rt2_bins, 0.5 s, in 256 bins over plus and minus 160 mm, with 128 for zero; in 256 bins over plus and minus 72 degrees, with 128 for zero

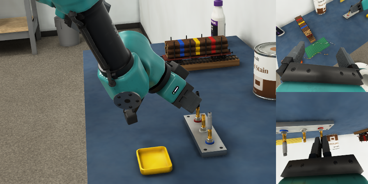R 719 -7 62, 70 20 -69, -28 96 0, 8. L 554 369 177, 75 -45 -49, -62 -73 -28, 94. Camera 483 -888 475, 13 91 -39, 98 -16 -6

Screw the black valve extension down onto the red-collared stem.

0 128 128 130 126 128 129 169 128 128 128 128 128 128 0
